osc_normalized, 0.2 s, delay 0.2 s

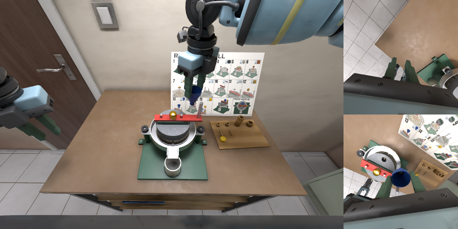R 509 -72 242, 0 -1 -100, 68 -74 0, 47. L 372 334 202, 0 1 -100, 52 -86 0, 24. Base. Head 0 47. Camera 182 0 478, 68 0 -73, 0 -100 0

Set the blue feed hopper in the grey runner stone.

[-0.017, 0.109, 0.008, -0.002, -0.006, 0.008, 0.20, 0.000, 0.000, 0.000, 0.000, 0.000, 0.000, 0.56, 0.000, 0.000, 0.000, 0.000, 0.000]
